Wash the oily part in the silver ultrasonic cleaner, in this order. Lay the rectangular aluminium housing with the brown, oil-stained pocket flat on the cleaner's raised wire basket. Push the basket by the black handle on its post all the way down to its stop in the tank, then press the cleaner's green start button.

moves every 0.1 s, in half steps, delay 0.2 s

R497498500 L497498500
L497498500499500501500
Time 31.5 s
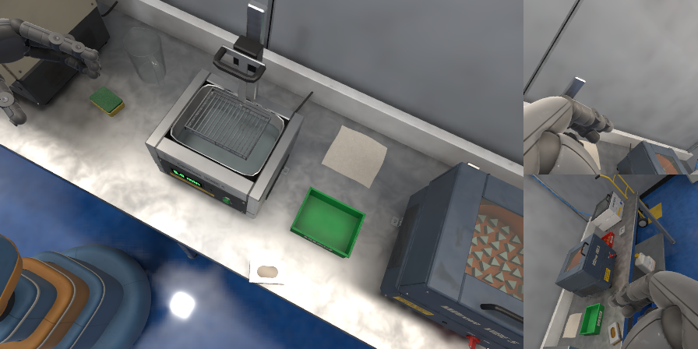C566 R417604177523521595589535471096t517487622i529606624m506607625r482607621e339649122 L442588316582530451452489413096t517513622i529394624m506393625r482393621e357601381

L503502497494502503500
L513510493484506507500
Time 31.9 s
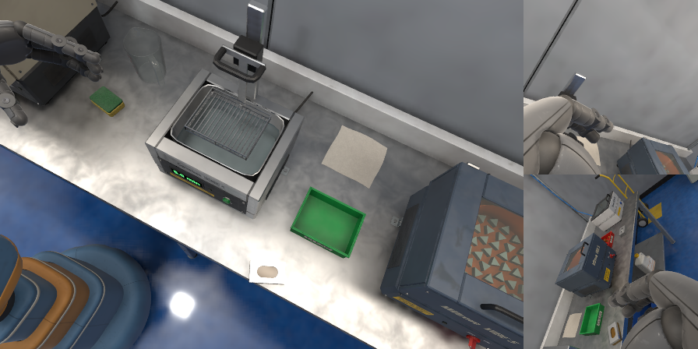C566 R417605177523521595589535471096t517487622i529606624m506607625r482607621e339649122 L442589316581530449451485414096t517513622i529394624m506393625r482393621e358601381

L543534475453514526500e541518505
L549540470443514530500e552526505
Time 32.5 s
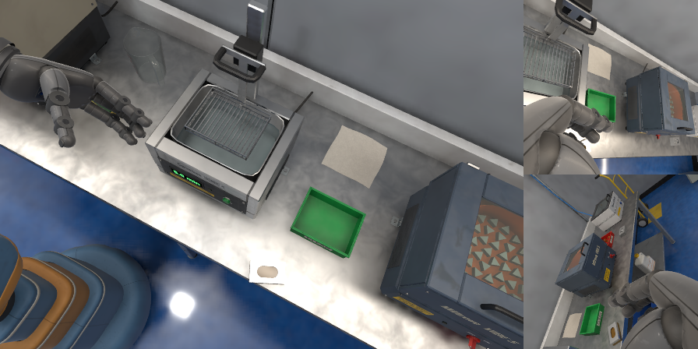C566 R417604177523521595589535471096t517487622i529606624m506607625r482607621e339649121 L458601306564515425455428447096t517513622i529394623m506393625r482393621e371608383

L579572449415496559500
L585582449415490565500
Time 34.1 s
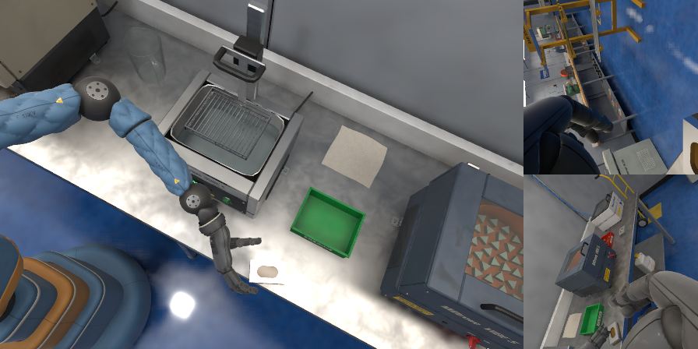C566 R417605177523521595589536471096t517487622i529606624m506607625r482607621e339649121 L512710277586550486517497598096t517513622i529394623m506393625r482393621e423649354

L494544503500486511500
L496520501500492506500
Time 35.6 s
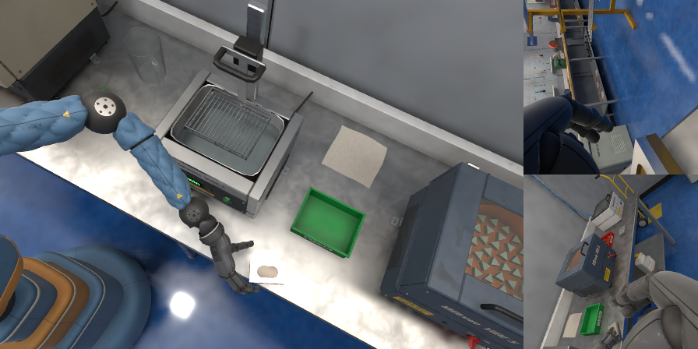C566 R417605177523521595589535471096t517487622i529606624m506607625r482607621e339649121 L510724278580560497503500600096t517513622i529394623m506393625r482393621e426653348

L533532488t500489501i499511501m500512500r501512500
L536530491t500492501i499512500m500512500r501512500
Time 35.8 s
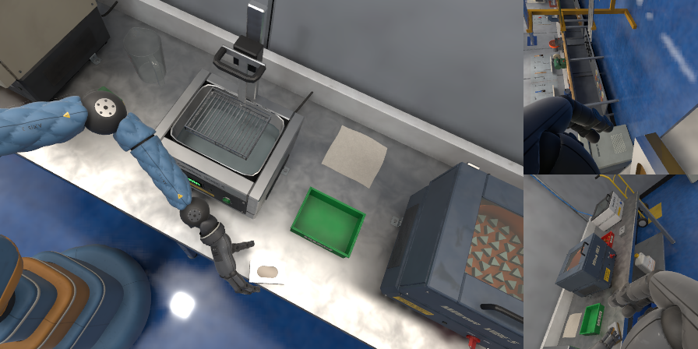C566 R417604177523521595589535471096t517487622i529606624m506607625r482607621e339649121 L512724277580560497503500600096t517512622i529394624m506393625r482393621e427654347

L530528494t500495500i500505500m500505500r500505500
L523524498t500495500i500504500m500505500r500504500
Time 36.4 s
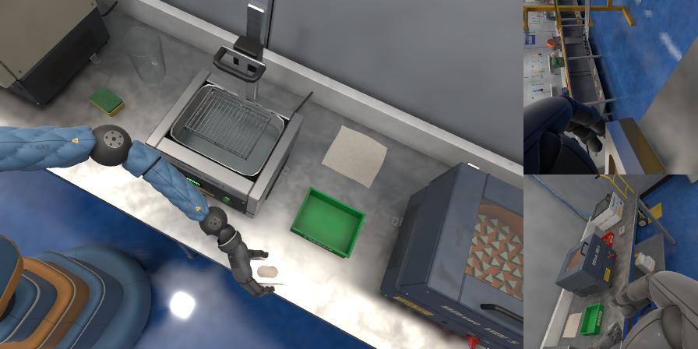C566 R417605177523521595589535471096t517487622i529606624m506607625r482607621e339649121 L522735275580560497504500600075t517500624i528409625m506408625r483408621e428667334

Lt500503499i500497500m500499500
Lt500501500i500502500m500503500r500503500
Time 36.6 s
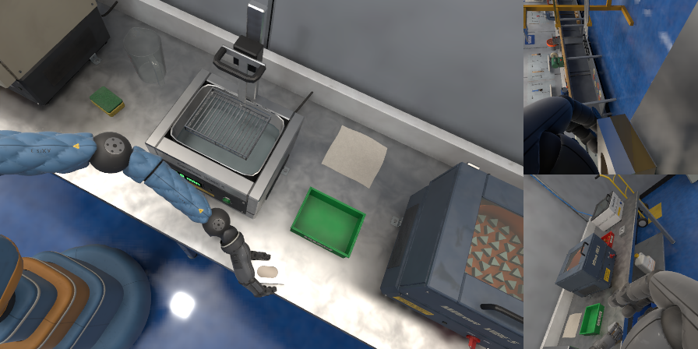C566 R417605177523521595589535471096t517487622i529606624m506607625r482607621e339649121 L523736275580560497504500600068t517495624i527412625m506409625r483408621e428668332

Lt500497500i500505500m500508500r501508500
Lt500490500i499509500m500512500r501512500
Lt500496500i500502500m500501500r501506500
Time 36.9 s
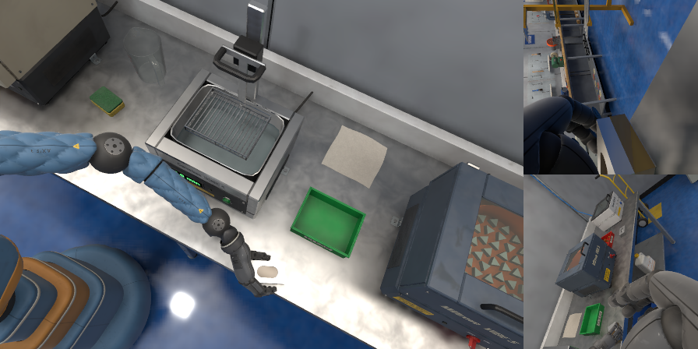C566 R417604177523521595589535471096t517487622i529606624m506607625r482607621e339649121 L523736275580560497503500600068t517495624i527412625m506410625r483409621e428668332

Lt500483498i499508499m500502499r500504500
Lt502467494i499516498m500506498
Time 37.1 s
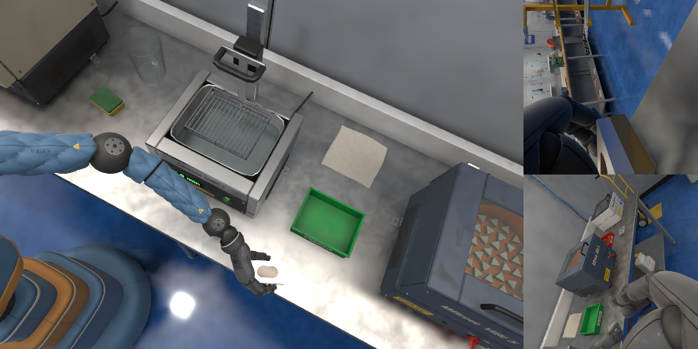C566 R417605177523521595589535471096t517487622i529606624m506607625r482607621e339649121 L523736275580560497503500600058t517492624i527417625m506417625r484416621e428668332

Lt503458489i498523496m500511498
Li498524496
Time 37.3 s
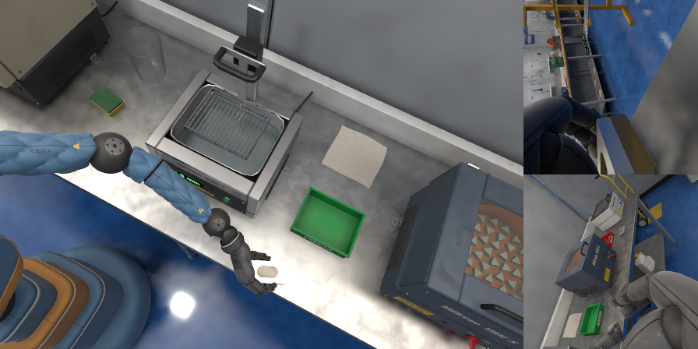C566 R417605177523521595589535471096t517487622i529606624m506607625r482607621e339649121 L523736275580560497503500600057t517490624i527417625m506416625r484419621e428668332

Lt504458487i498528494m500516497r500505500
Lt505459488
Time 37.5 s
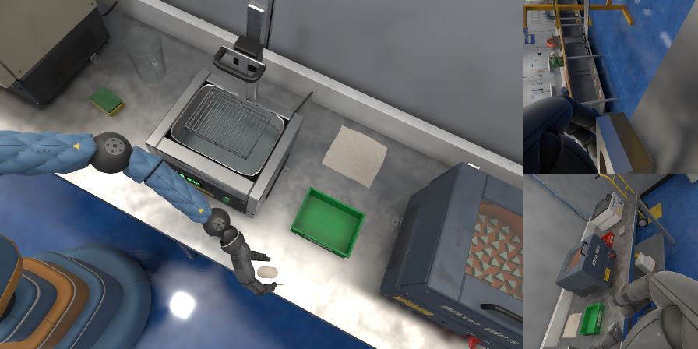C566 R417605177523521595589536471096t517487622i529606624m506607625r482607621e339649121 L523736275580560497503500600054t517487624i527417625m506416624r484419621e428668332

Lt505463490i498524496m500515498
Lt504468493i498521497m500513498
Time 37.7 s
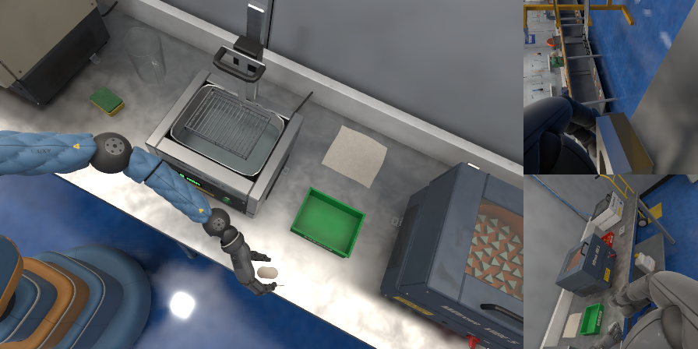C566 R417605177523521595589536471096t517487622i529606624m506607625r482607621e339649121 L523736275580560497503500600054t516487624i527417625m506416624r484420621e428669332

Lt503474495i499517498m500510499
Lt502480497i499514499m500508499
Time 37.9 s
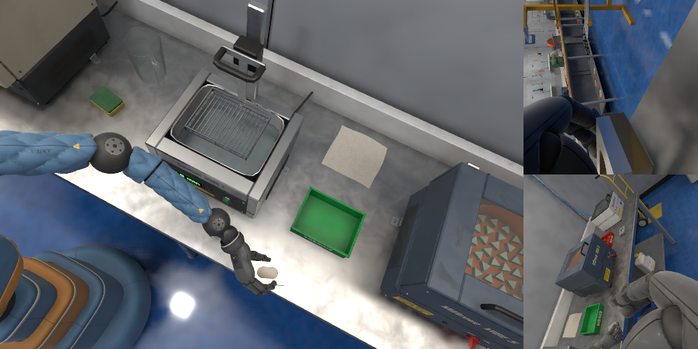C566 R417605177523521595589536471096t517487622i529606624m506607625r482607621e339649121 L523736275580560497503500600054t516487624i527417625m506416624r485424621e428669332

Lt502484498i499512499m500507499
Lt502486498i499511499
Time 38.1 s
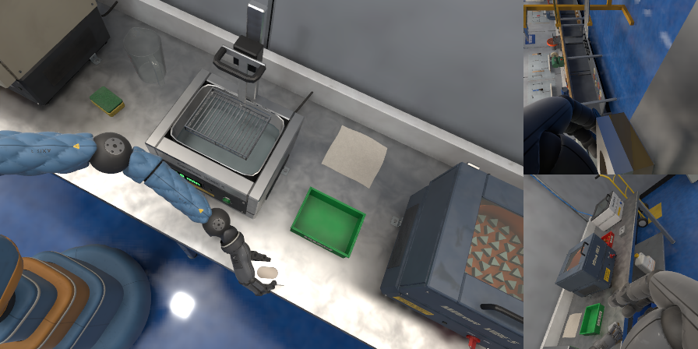C566 R417605177523521595589535471096t517487622i529606624m506607625r482607621e339649121 L523736275580560497503500600055t517488624i527417625m506416625r485424621e428669332

Lt502482498i499514499m500508499
Lt502472495i498519498m500510499
Lt503462491i498525496m500513498
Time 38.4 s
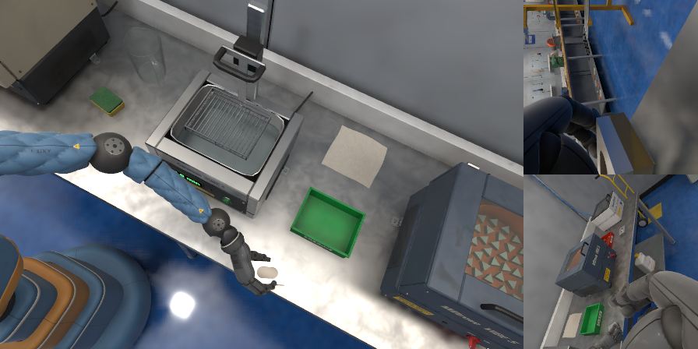C566 R417605177523521595589535471096t517487622i529606624m506607625r482607621e339649121 L523736275580560497504500600055t517488624i527417625m506417625r485424621e428668332

R496494501 L496492501t504459489i498525495m500513497
R496482501e496480498 L496480501i498525495m500513497r500501500e500486494
R496468501e490462498 L499464501t504461490i498524495e500470489
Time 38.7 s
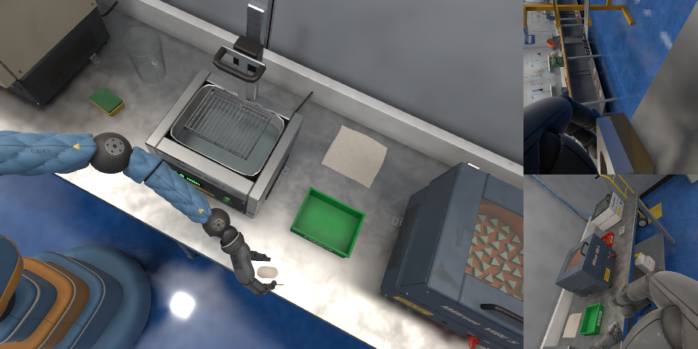C566 R417604177523521595589536471096t517487622i529606624m506607625r482607621e339649121 L523736275580560497503500600054t517488624i527418625m506418625r485424621e428668332

R493454501e490450498 L500448500t503465491i498522496m500512497e500456489
R494448500e496446498 L494440500t503470494i498519497m500511498e503450497
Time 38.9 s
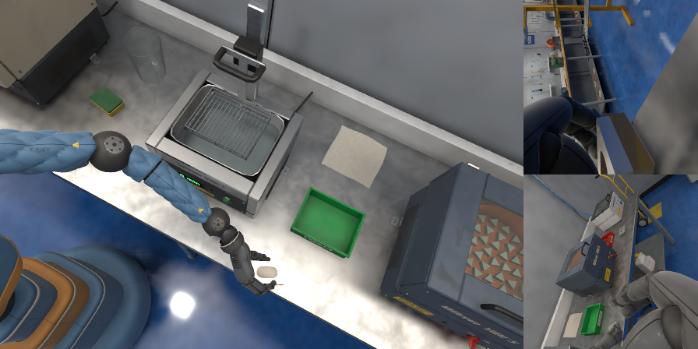C566 R417602177523521595589536471096t517487622i529606624m506607625r482607621e338647121 L523734275580560497504500600054t517488624i527418625m506417625r485425621e428667332

R496444498e499446501 L496438498t502475496i499516498m500509499e503448500
R497452500e499452501 L497448500t502477496i499515498e502454496
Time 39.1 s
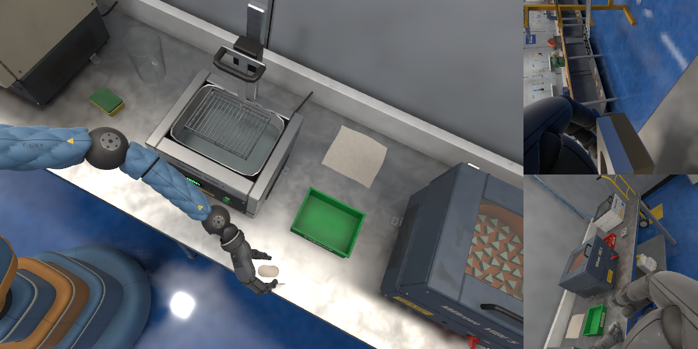C566 R416597177523521595589535471096t517487622i529606624m506607625r482607621e337641121 L523729275580560497504500600054t517488624i527418625m506417625r485425621e428662331

R497460500e496458501 L496456498t502478497m500508499e500462492
R497460500e496460501 L497456500t501480497i499513498e499462490
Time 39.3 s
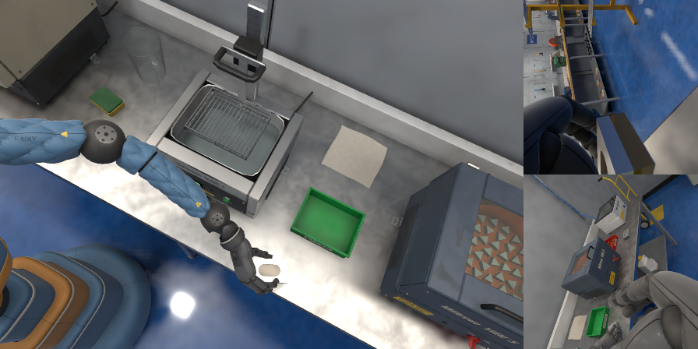C566 R416591177523521595589535471096t517487622i529606624m506607625r482607621e337635121 L523723275580560497503500600054t517488624i527418625m506417625r485425621e428656332

R496458498e497458503 L497454500t501479497i499515498e499460490
R496458498e497458500 L496456501t501475496i499517498m500509498e499460490
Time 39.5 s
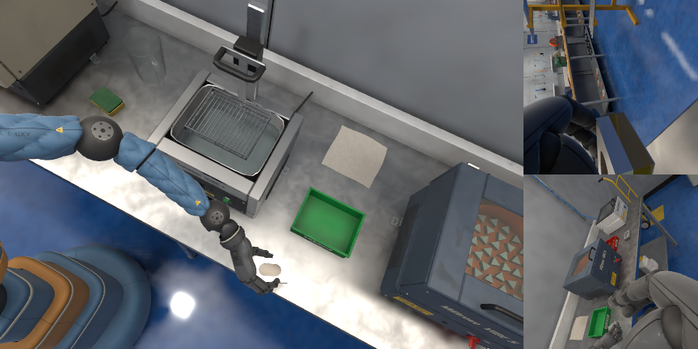C566 R417587177523521595589536471096t517487622i529606624m506607625r482607621e336630121 L523718275580560497503500600055t518488624i527418625m506417625r485425621e428652332

R497456500e497456500 L494454500t502469494i498520497m500511498e500460492
R497458500e497456500 L496456498t502466493i498521497e502460490
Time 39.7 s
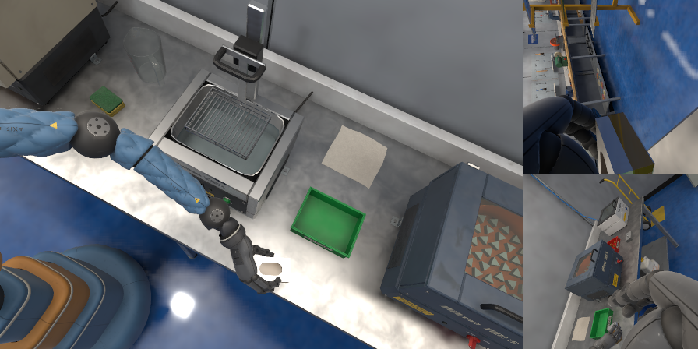C566 R417582177523521595589535471096t517487622i529606624m506607625r482607621e336626121 L523714275580560497503500600055t518488624i527418625m506417625r485425621e427648331

R496466498e494462500 L496462498e500466486
R496480498e494474500 L497476500t502467493e498480483
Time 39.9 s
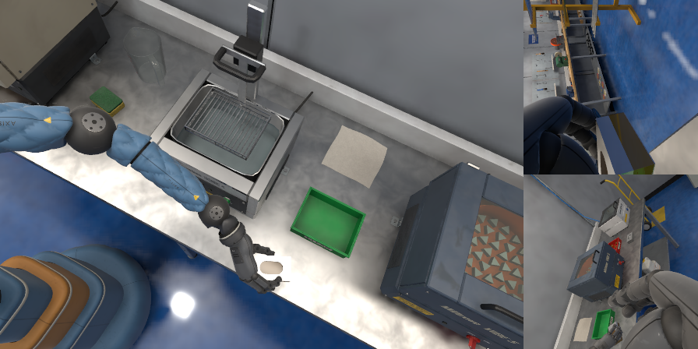C566 R417578177523521595589535471096t517487622i529606624m506607625r482607621e335620121 L523709275580560497503500600054t518488624i527418625m506417625r485425621e427643331

Re497490500 Lt502468493
Lt502469494i498520497
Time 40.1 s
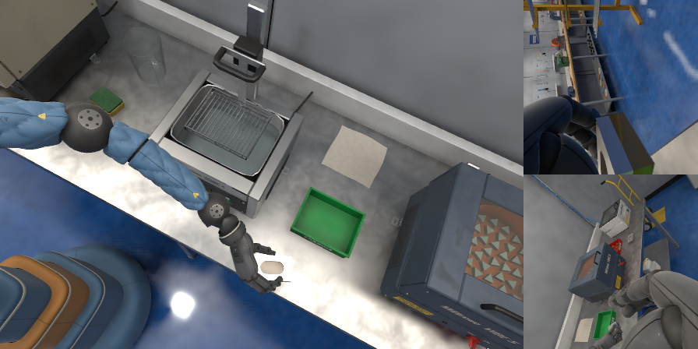C566 R417575177523521595589535471096t517487622i529606624m506607625r482607621e334616121 L523706275580560497504500600054t517488624i527418625m506417625r485425621e427639330

Lt502470494
Lt502471494i498519497
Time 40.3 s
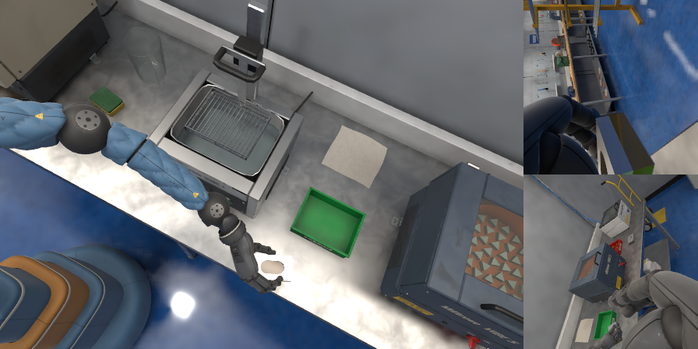C566 R417575177523521595589535471096t517487622i529606624m506607625r482607621e333615121 L523706275580560497503500600054t517488624i527418625m506417625r485425621e427638329

Lt502472495m500510498
L494482503500498500500i499518498
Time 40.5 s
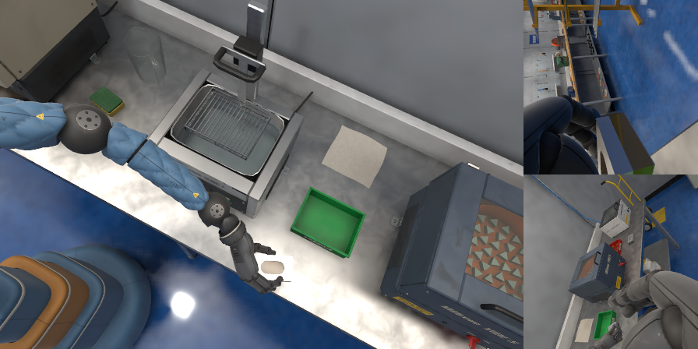C566 R417575177523521595589536471096t517487622i529606624m506607625r482607621e333615121 L523706275580560497503500600054t517488624i527418625m506417625r485425621e427639329

L493462510500492500500
L491440520500486500500t501473495
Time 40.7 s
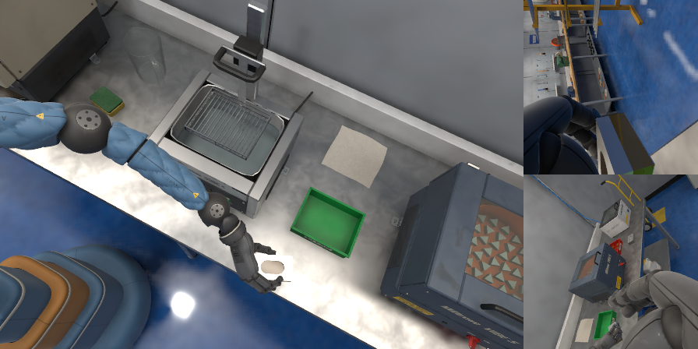C566 R417575177523521595589536471096t517487622i529606624m506607625r482607621e333615121 L523706275580560497503500600054t517488624i527418625m506417625r485425621e427639329

L485426531500482500500
L481416541499478499500
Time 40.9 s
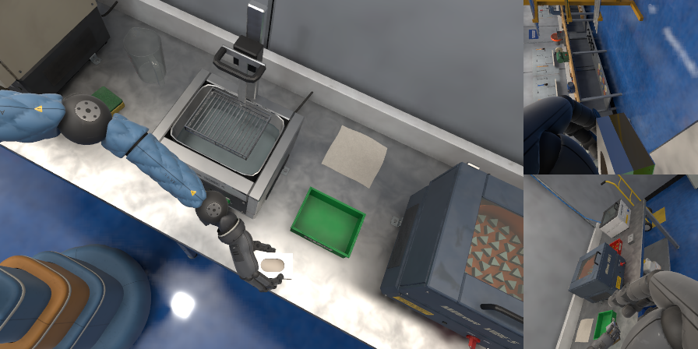C566 R417575177523521595589536471096t517487622i529606624m506607625r482607621e333615121 L523702277580560501499500600054t517488624i527418625m506417625r485425621e427635333

L478416552500472500500e500404550
L473422562500468500500e493412545
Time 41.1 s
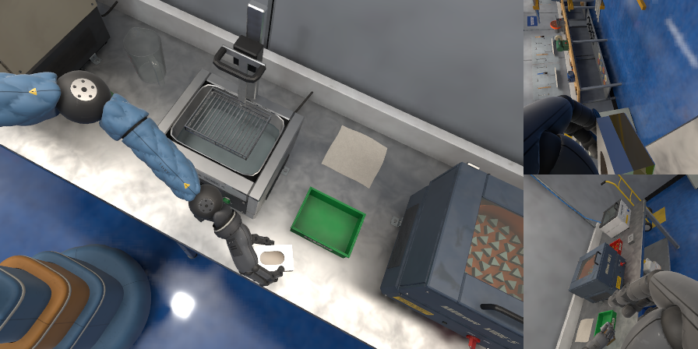C566 R417575177523521595589536471096t517487622i529606624m506607625r482607621e333615120 L522694280580560506492500600054t517488624i527418625m506417625r485425621e428627339

L472430569500468500500e483428546
L470438576500468500500e475452549
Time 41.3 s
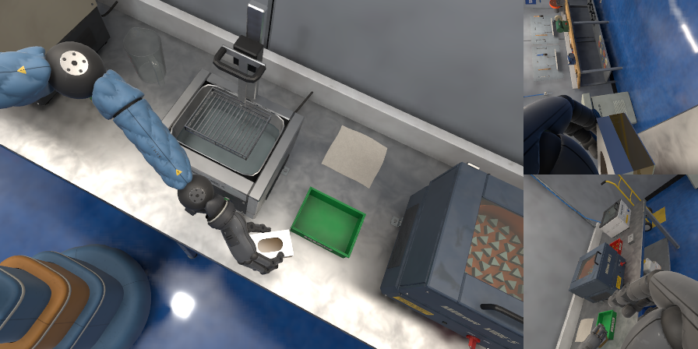C566 R417574177523521595589535471096t517487622i529606624m506607625r482607621e333615121 L519685287578560515481500598054t517488624i527418625m506417625r485425621e428616345

R497496500 L469444580500466500500e466464549
L467454584500466500500
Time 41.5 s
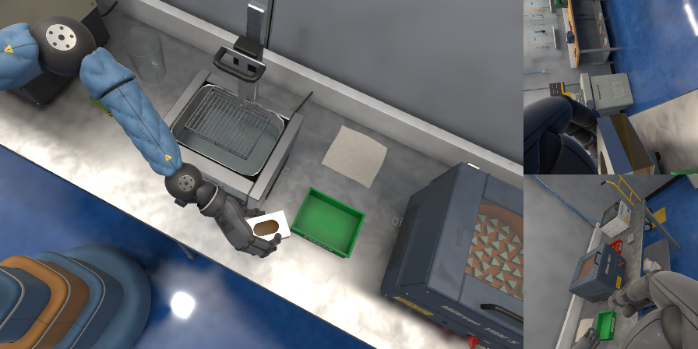C566 R417575177523521595589535471096t517487622i529606624m506607625r482607621e333615121 L516679295576560525469500595054t517488624i527418625m506417625r485425621e426608351

L468460586501466499500
L467472587503468500500
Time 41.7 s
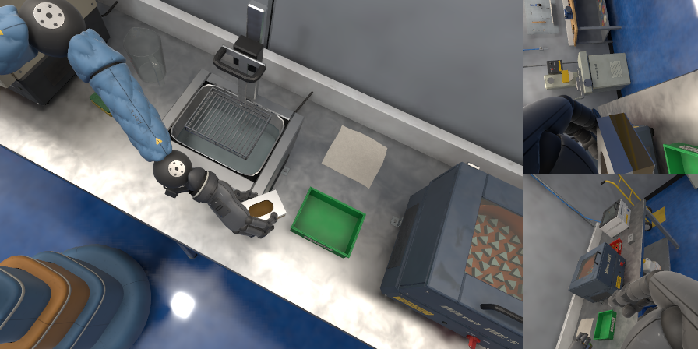C566 R417574177523521595589536471096t517487622i529606624m506607625r482607621e333615121 L513674305572561534456500590054t517488624i527418625m506417625r485425621e422604357

L468476588501468499500
L468482591500468500500
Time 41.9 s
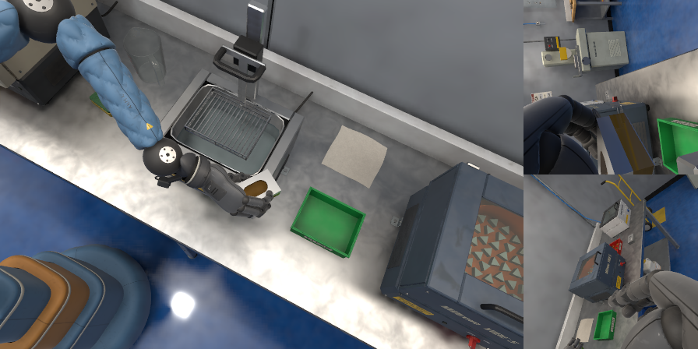C566 R417575177523521595589536471096t517487622i529606624m506607625r482607621e333614121 L509671315567560544445500584054t517488624i527418625m506417625r485425621e418602362

L467488593500468500500
L467492593501468499500
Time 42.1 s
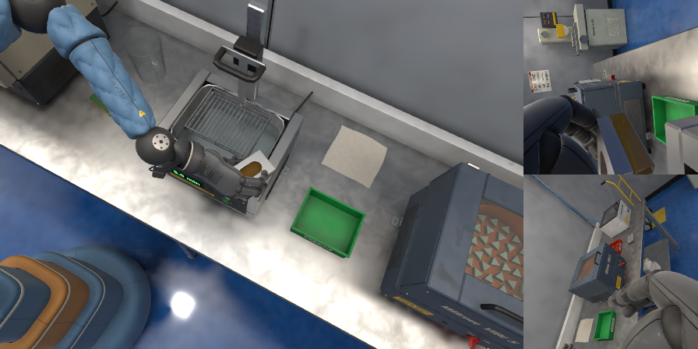C566 R417575177523521595589536471096t517487622i529606624m506607625r482607621e333614121 L506669325561560551436500577054t517488624i527418625m506417625r485425621e413602367

L464498593501468499500
L466502591500470500500e464510523
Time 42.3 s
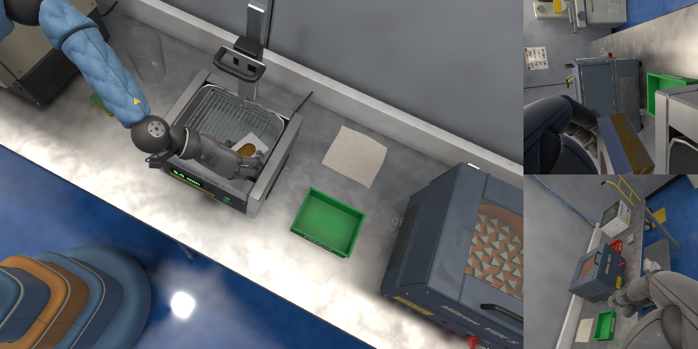C566 R417575177523521595589536471096t517487622i529606624m506607625r482607621e333614121 L502668336554560558427500568054t517488624i527418625m506417625r485425621e408602371

L468504586500472500500
L473504573500476500500
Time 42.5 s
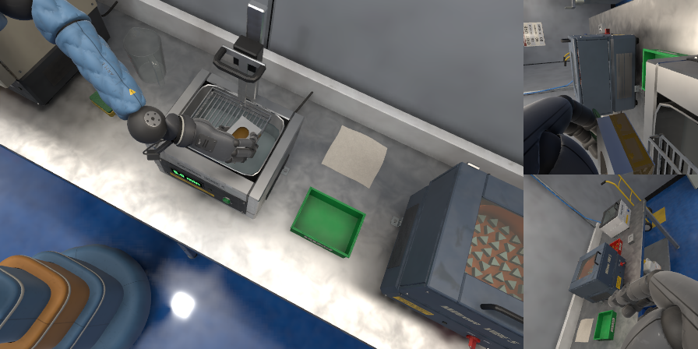C566 R417574177523521595589535471096t517487622i529606624m506607625r482607621e333614121 L499669347547560565419500559054t517488624i527418625m506417625r485425621e404602374

L479500553501482499500
L484498532501490499500
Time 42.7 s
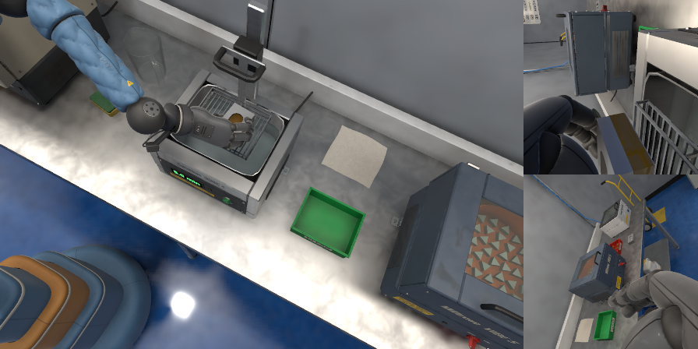C566 R417574177523521595589535471096t517487622i529606624m506607625r482607621e334615121 L496670356540561569414500550054t517488624i527418625m506417625r485425621e400603376

L490496513
L494496503500498500500
